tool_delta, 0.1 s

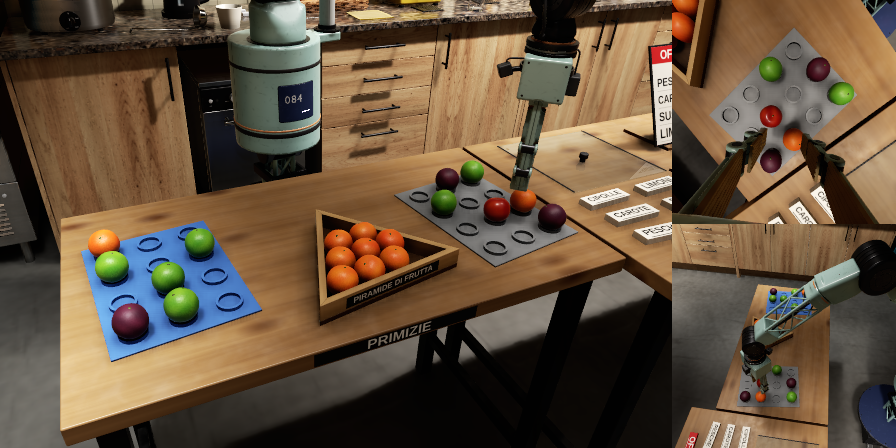R 390 481 980, -1 100 0, 36 0 93, 67. Base. Camera 591, 1 53 85, 100 -2 0

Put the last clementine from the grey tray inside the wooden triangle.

R486522515499499495500 B500500500
